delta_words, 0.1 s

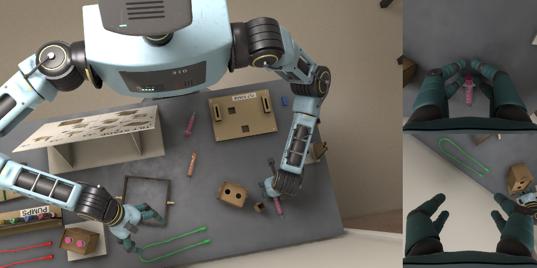R -152 1051 -51, 46 82 -33, 59 0 81, 84, tips 19 -50 131, 19 50 131, -19 50 131, -19 -50 131. L 254 1306 91, 0 100 0, 96 0 28, 5, tips 18 9 131, 19 -13 131, -19 -16 131, -19 13 132. Base. Camera 2101, 0 98 21, 100 0 0

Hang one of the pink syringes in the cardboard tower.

R right 0t500500500i500500500m500501500r500499500 L up 9 close 5t500496500i500504501m500499500r500501499 B500500500
